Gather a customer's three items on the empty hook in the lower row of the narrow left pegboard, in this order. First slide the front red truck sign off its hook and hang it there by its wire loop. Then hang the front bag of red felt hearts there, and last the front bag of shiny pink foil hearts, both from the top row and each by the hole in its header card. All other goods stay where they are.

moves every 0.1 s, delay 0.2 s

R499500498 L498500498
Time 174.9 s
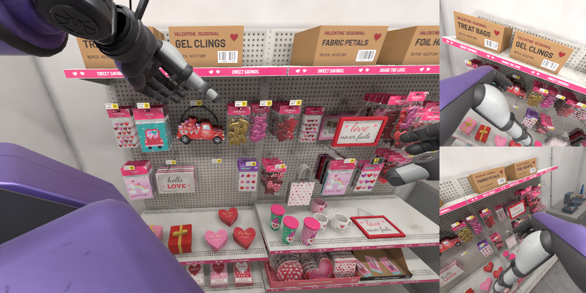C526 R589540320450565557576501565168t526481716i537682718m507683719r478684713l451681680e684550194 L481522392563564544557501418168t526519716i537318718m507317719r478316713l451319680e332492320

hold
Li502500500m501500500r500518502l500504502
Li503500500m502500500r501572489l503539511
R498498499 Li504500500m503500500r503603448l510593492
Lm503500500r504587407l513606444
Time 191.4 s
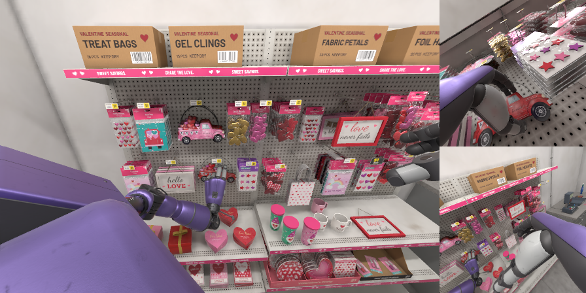C526 R589540320450565557576501565168t526481716i537682718m507683719r478684713l451681680e683550195 L502681508512501599493600500105t526486718i542356720m511355719r483425598l461427589e418631385

Lt500505500r500502506l501502506
Lt500502500r500504512l501503510
Lr499502507l501502507
L499499497r499499506l500500505
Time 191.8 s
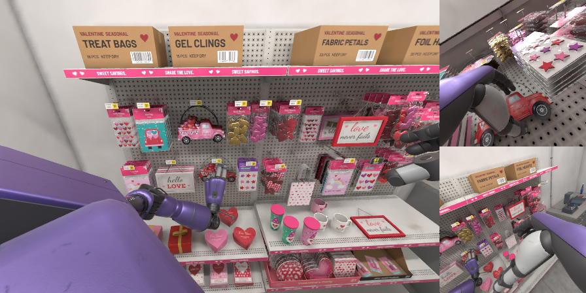C526 R589540320450565557576501565168t526481716i537682718m507683719r478684713l451681680e684550195 L502681508512501599493600500121t526492718i542345720m511345719r483428608l462431598e418631385

L500499492r500500504l501500503
L500499485l501500503e513504498
L500498476r500501503
L501498468r500501503l501501502
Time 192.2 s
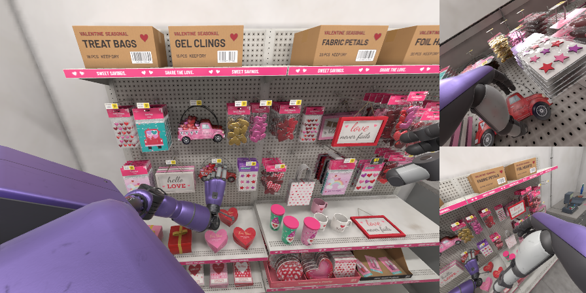C526 R589540320450565557576501565168t526481716i537682718m507683719r478684713l451681680e684551195 L502681505512501599493600499120t526492718i542345720m511345719r483428613l462431602e417630385

L502498459
L502498454
L502498450
L503498448
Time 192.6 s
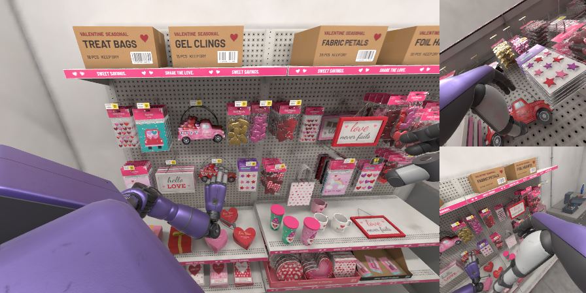C526 R589540320450565557576501565168t526481716i537682718m507683719r478684713l451681680e684551195 L503681488511503599492600498120t526492718i542345720m511345719r483429615l463432604e409629385

L503499450e497521484
L502499457e494529477
L500499468e497527478
L500499480e503521484
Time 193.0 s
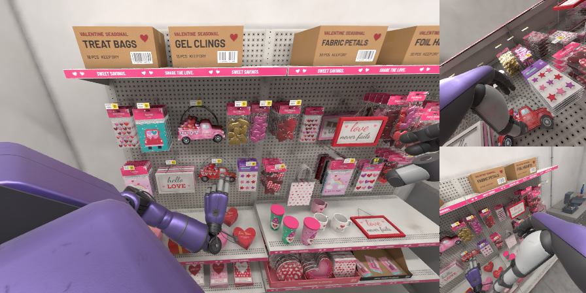C526 R589540320450565557576501565168t526481716i537682718m507683719r478684713l451681680e683551195 L505680467511504599492600497120t526492718i542345720m511345719r483429615l463432604e401634379

L500500492e509514491
hold
L499499499
hold
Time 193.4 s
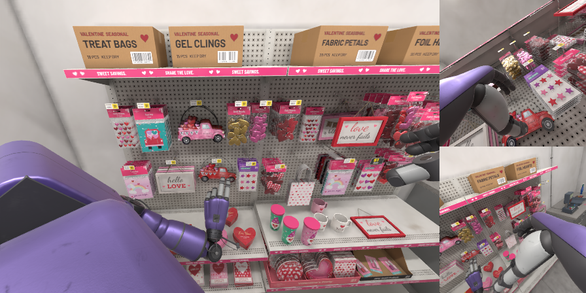C526 R589540320450565557576501565168t526481716i537682718m507683719r478684713l451681680e683551195 L505680462511502599492600499120t526492718i542345720m511345719r483429615l463432604e399638375

hold
L499499499t500503501i498496501m499509498
Lt500511501i494486501m498539483
Lt500520500i490484500m498571446
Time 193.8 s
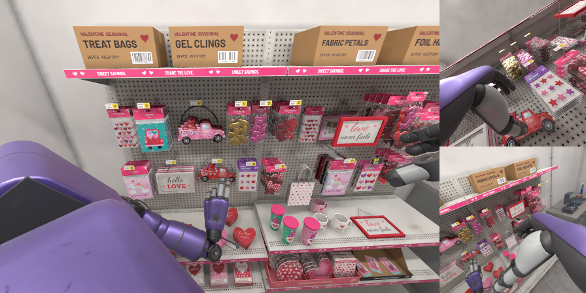C526 R589540320450565557576501565168t526481716i537682718m507683719r478684713l451681680e684551195 L505680461512501599493600500121t526492718i541344720m511347719r483429615l463432604e399638375

Lt500521498i489479497m501565422
Lt500516498i491486497m502535433
Lm502508466
Lm501501489
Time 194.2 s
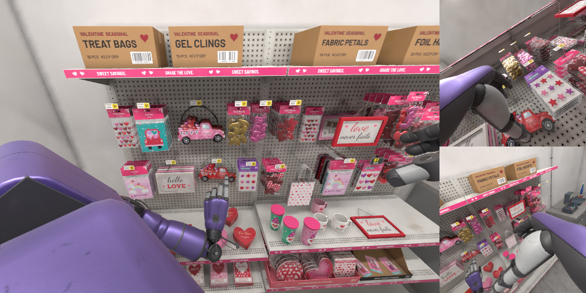C526 R589540320450565557576501565168t526481716i537682718m507683719r478684713l451681680e684551195 L505680461512501599493600500119t526516717i529319718m510423641r483429615l463432604e399638375

Lm500500497
L499499499
Lt500491501i499504501
L501494497500501498500t500483502i499512502
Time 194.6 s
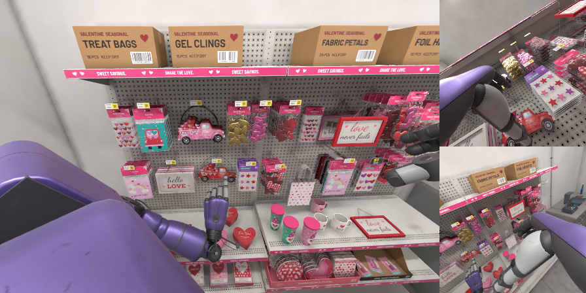C526 R589540320450565557576501565168t526481716i537682718m507683719r478684713l451681680e684551195 L505680461512501599493600500121t526519716i527319718m511424630r483429615l463432604e399638375

L505488495499501496500t500484501i500513501
L510478491497502493500t500487500i500508499
L515468487497504489500t500489500e503506496
L518460484496505486500t500487500i500506499e504507496
